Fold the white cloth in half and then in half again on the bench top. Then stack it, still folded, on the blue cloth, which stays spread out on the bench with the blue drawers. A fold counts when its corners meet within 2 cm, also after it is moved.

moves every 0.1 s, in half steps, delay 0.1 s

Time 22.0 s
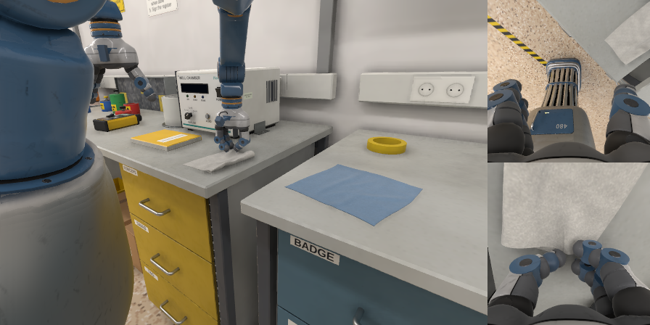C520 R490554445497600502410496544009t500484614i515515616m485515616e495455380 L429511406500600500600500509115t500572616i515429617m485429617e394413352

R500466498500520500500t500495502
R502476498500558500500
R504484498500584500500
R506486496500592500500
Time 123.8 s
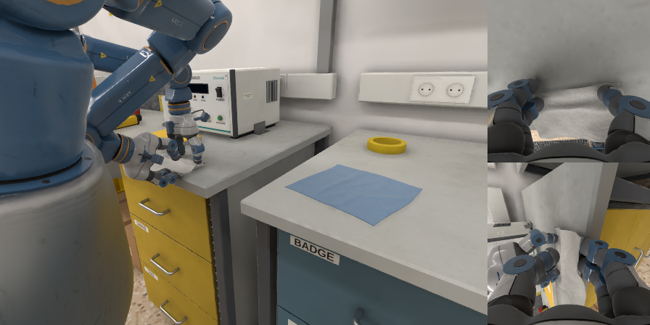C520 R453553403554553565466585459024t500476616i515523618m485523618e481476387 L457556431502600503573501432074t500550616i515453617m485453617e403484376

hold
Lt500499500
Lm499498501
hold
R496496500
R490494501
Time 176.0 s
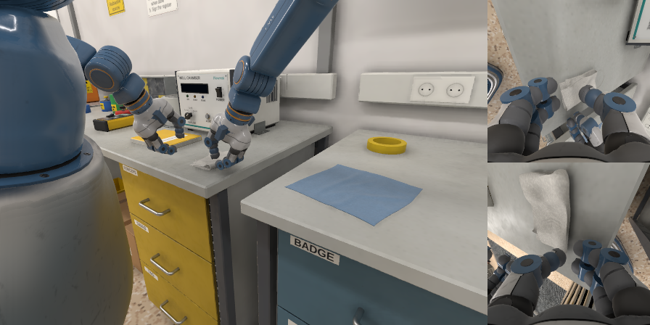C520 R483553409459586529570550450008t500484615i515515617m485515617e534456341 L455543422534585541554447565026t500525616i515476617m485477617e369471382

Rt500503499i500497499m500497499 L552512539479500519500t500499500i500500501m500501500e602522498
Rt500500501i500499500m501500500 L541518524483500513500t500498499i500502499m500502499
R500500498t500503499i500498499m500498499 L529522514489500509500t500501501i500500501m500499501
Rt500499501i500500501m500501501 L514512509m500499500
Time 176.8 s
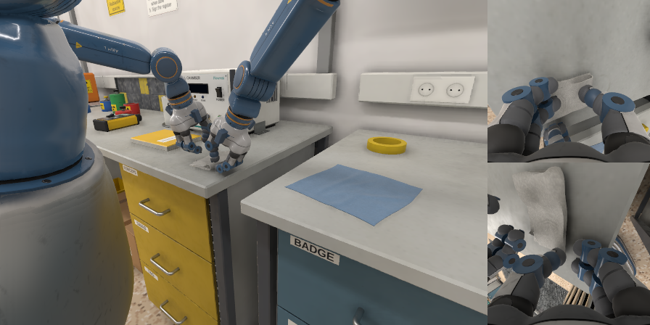C520 R483553409459586529570550450008t500485616i515515618m485515617e534456342 L467547430522594527560466572025t500524616i515477618m485478617e389476380

L500510500500502500500
L498518500
L494518500
L492512502
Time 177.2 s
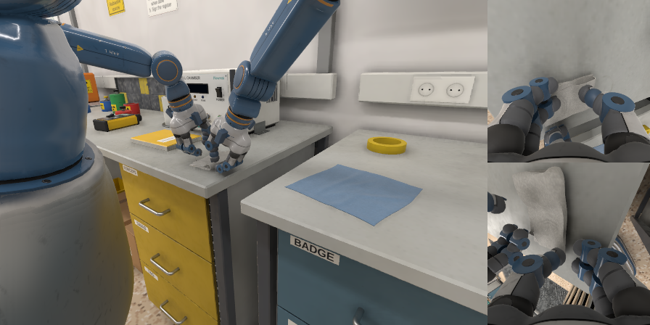C520 R483553409459586529570550450008t500484616i515515618m485515618e534456342 L466550431522594526560466572025t500525616i515477618m485478617e389478380

L488508499
L486504499
L486504501
L486506499
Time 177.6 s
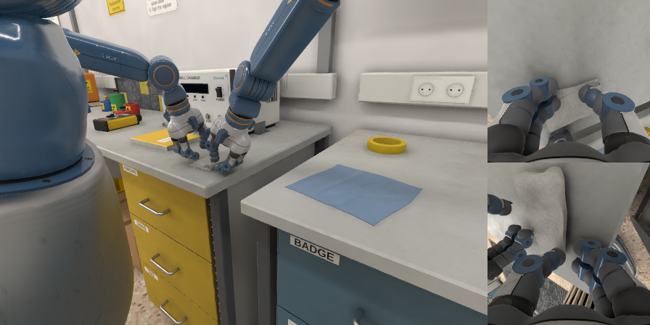C520 R483553409459586529570550450008t500484616i515515618m485515618e534456342 L464552431522594526560466572025t500525616i515477618m485478617e387478381

L488508499
L490508499
L494510500
L498510500
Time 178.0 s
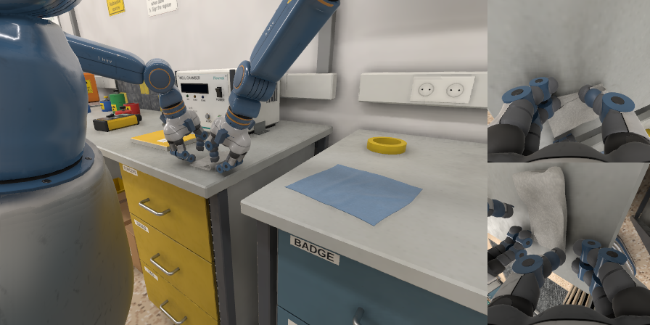C520 R483553409459586529570550450008t500484616i515515618m485515618e534456342 L461554431522594526560466572025t500525616i515477618m485478617e385479381

hold
hold
R490500507 L500500498
R481500515500500498500
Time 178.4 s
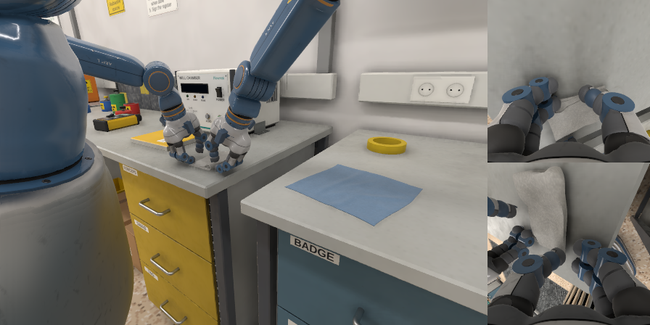C520 R483553409459586529570550450008t500484616i515515618m485515618e534456343 L461555431522594526560466572024t500525616i515477618m485478617e385479381

R481502515 Lm500499501
R483500511
R487498509
R490498507
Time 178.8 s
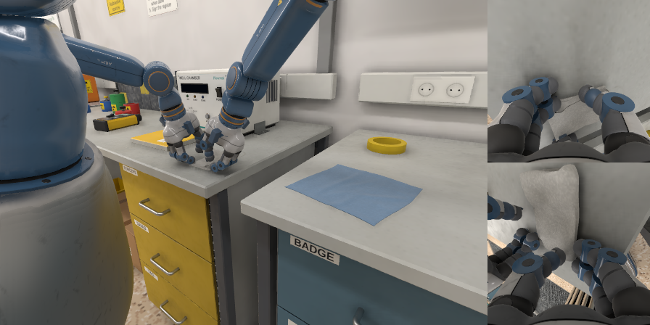C520 R479554412459587529571550450008t500484616i515515618m485515618e531455347 L461555431522594526560466572024t500525616i515478618m485478617e385479381

hold
Lm500498501
hold
hold
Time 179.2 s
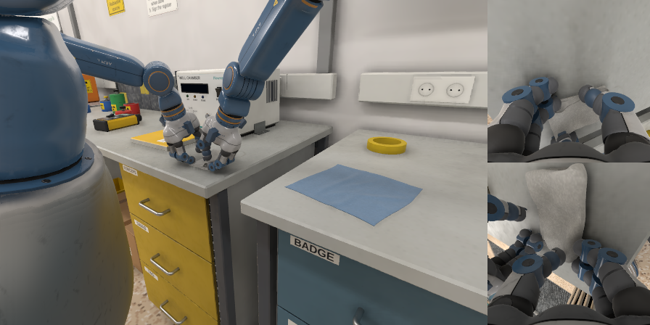C520 R478554413459587529571550450008t500484616i515515618m485515618e531455348 L461555431522594526560466572024t500525616i515478618m485478617e385479381

R494502502494498494500
R490502505489498485500
R490502507487498481500 Lm500497501
R492502506487500481500
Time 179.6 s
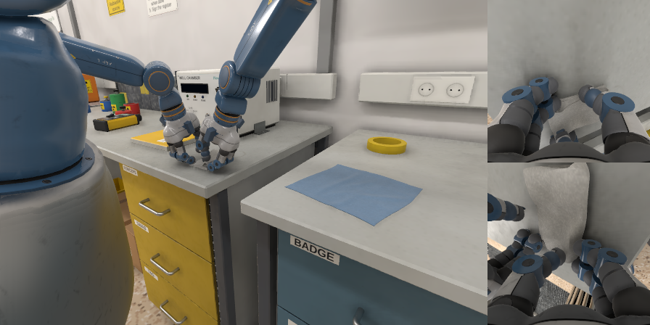C520 R477554414465591524575542448008t500484616i515515618m485515618e525451354 L461555431522594526560466572024t500525616i515478618m485478617e385479381

R494504504489500483500
R496502504491500483500
R496502502491500487500
R498502500492500492500
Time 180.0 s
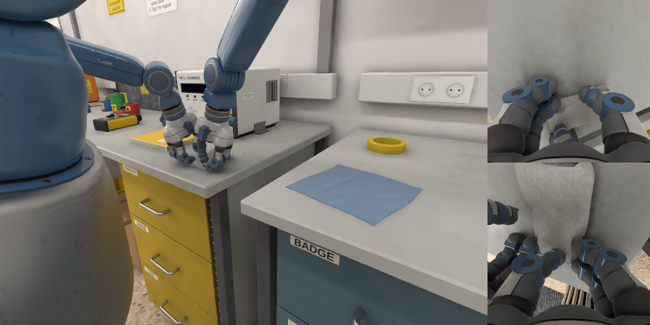C520 R475555414477596516579528445008t500484616i515515618m485515618e518448361 L461555431522594526560466572024t500525616i515478618m485478617e385479381

R500502500
R500500500500500498500 Lm501497501
hold
hold
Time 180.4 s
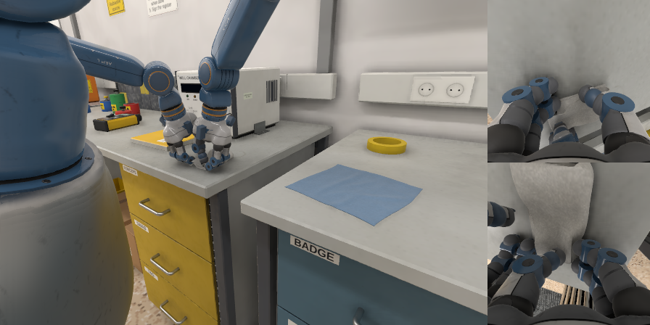C520 R475555415480597514580525445007t500484616i515514617m485515617e517448362 L461554431522594526560466572024t500525616i515478618m485478617e385479381

R500502500
R500504500 L500500500
L500494500m500497501
L500486500t500502500i500497500m500494501
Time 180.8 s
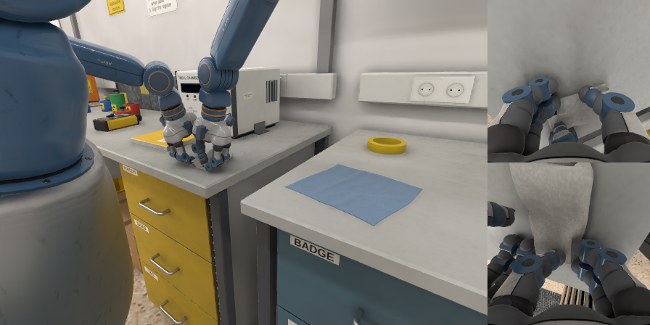C520 R475555415480597514580525445007t500484616i515514617m485514617e517448362 L461554431522594526560466572025t500525616i515478618m485477617e385479381

L498476498t500507500i500492500m500490500
R500502498 L494474494502500498500t500507500m500493500
Ri500502500 L485480483513500491500
L476488471523500481500m500499500
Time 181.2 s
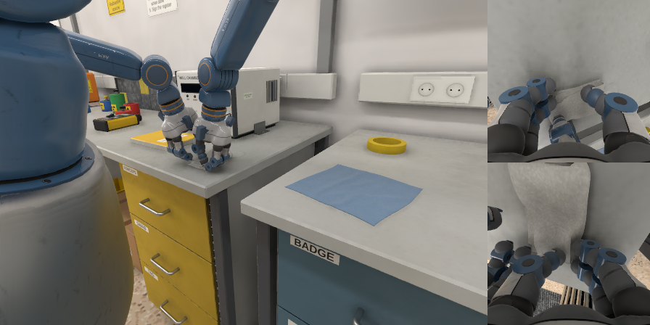C520 R475555415480597514580525445007t500484616i515513617m485514617e517448362 L461550430523593528560463571036t500530616i515472618m485470618e380475382

Ri500502501m500502501 L469492454527500476500e410486503
Ri500502501 L465492440527500476500e408504497
R500502500m499503501e500502500 L474494428527500476500e416528491
Re496496502 L482498423529500476500
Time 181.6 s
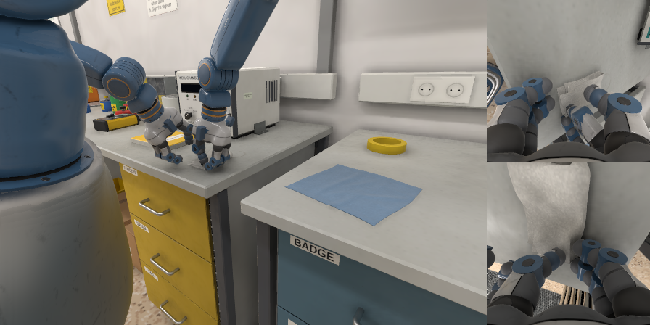C520 R475555415480597514580525445007t500484616i515514617m485513617e517448362 L453548419538580546552440561040t500532616i515470618m485469618e361476381

Ri500502501 L498496430529500476500
L508498438527500476500
Rm499503502 L515500451521500481500
L516502463513500491500
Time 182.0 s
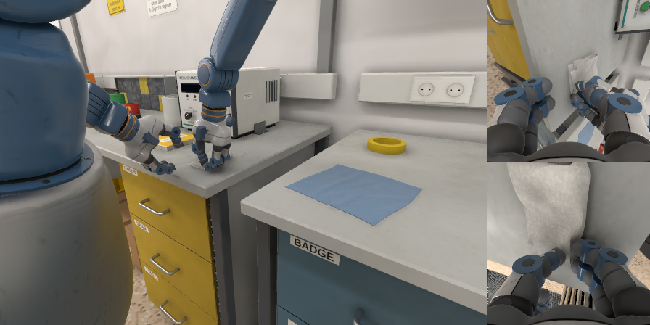C520 R475555415480597514580525445007t500484616i515515617m485514617e517447362 L453548404551561561539421547040t500532616i515470618m485469618e353491377

L511502481
Ri501502501m500504502 L504502492
hold
L500500500
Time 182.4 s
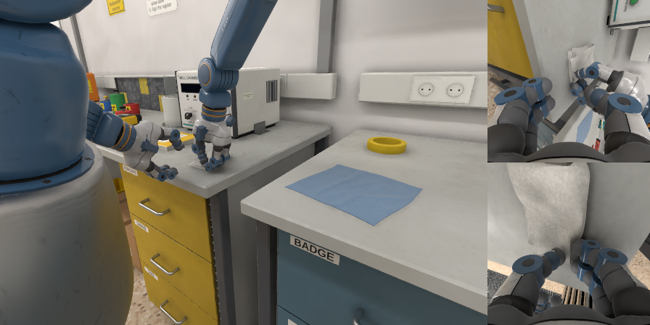C520 R475555415480597514580525445007t500484616i515515617m485514617e517447362 L455548400552558563537418544040t500532616i515470618m485469618e354493377

R500502500498500498500
R500504500494500492500
R498506500489500485500i500501501 L500500500500500498500
R498506500485500481500m499505502
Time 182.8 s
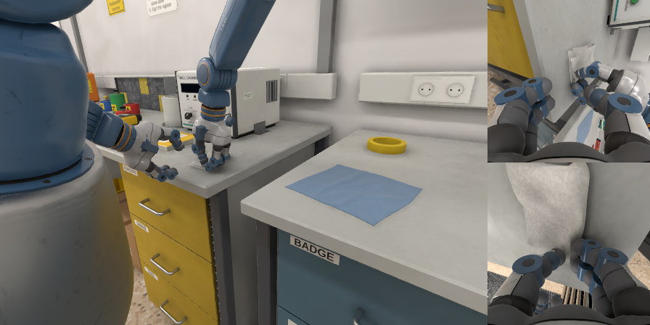C520 R475555415484598511580520444007t500484616i515515617m485514617e514447365 L455548400552558563537418544040t500532616i515470618m485469618e354493377

R498506500487500481500 L500500500500500500500
R500506500493500488500i500501501m499505503
Rt500499500
hold
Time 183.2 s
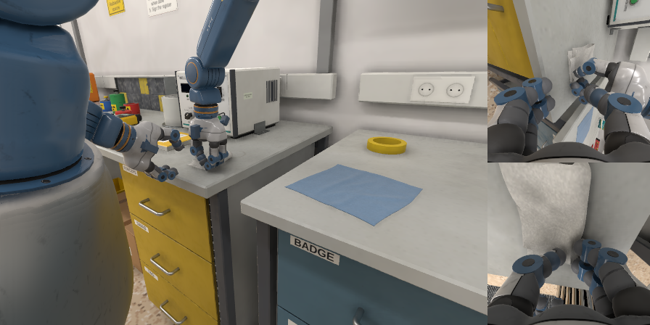C520 R474556415494600504582507443007t500485615i515515618m484515617e509446369 L455548400553557563537418544040t500532616i515470618m485469618e354493377

hold
R500506500498500500500t500495501i500503501m500508502
R498506500t500492501i500506501m500511502
R496506502t500491501i500507500m500512502
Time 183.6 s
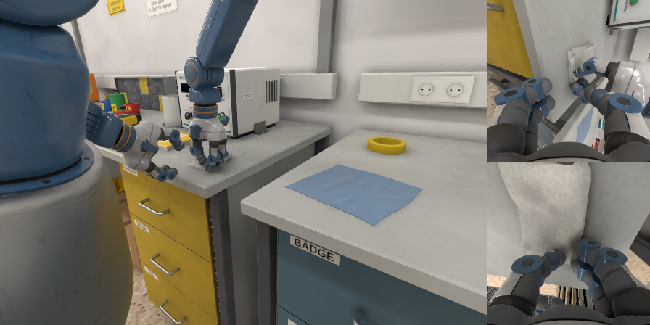C520 R474556415494600504582507443009t500484615i515515618m484515617e509447369 L455548400553557563537418544040t500532616i515470618m485469618e354493377

R496506502t500492501i500507500m500511501
Rt500494501i500506500
Rt500495501m500508502
Rt500497501i500502500m500505501
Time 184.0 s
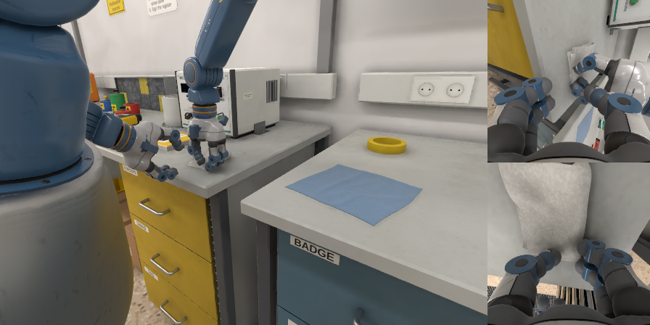C520 R474556416494600504582507443020t500478615i515520617m485521617e509447369 L455548400553557563537418544040t500532616i515470618m485469618e354493377

Rt500502499i500497499m500498500
Rt500506498i500494498m500495499
Rt500507497i500493497m500494498
Ri500495498
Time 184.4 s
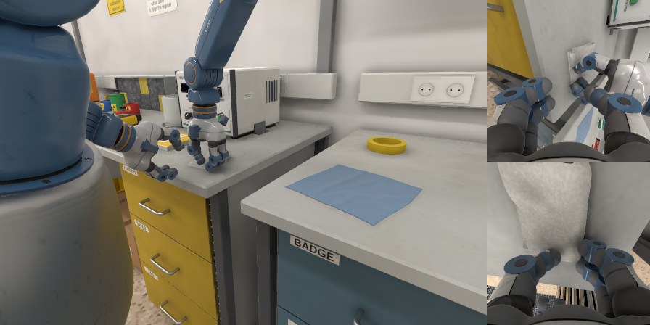C520 R474556416494600504582507443016t500480614i515518616m485519616e509447369 L455548400553557563537418544040t500532616i515470618m485469618e354493377

Rt500503499
Ri500498500
hold
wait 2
R498498500495500490500t500499501m500500501
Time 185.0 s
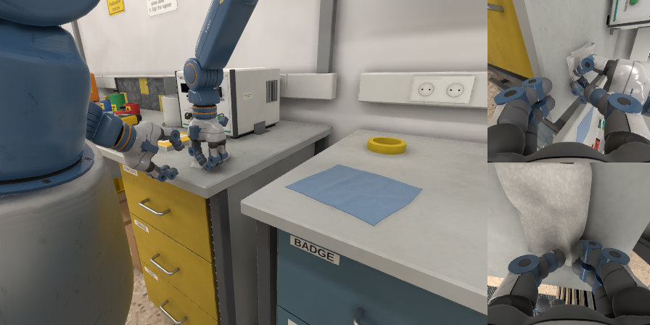C520 R474556416494600504582507443008t500484613i515514615m485516615e509447369 L455548400553557563537418544040t500532616i515470618m485469618e354493377

R498496500487500481500t500497502i500503501m500502501
R498494502483500477500t500494503i500506502m500505502
R498492502481500475500t500493503i500507502m500506502
R496494502483500475500t500493503
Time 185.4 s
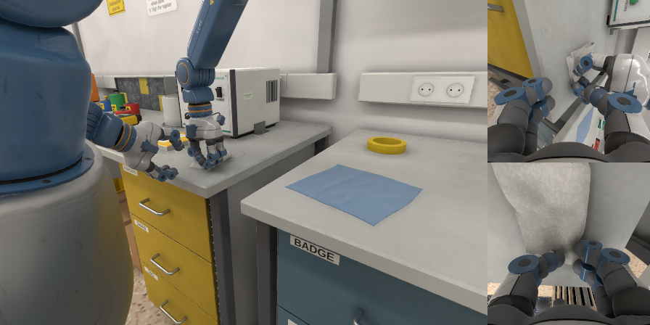C520 R473555416508599494582490443013t500482614i515517616m485518616e501448375 L455548400552557563537418544040t500532616i515470618m485469618e354493377

R496494500487500479500t500494502m500503501
R498492500493500490500t500494502
R500488500
R502480500502500502500t500496501
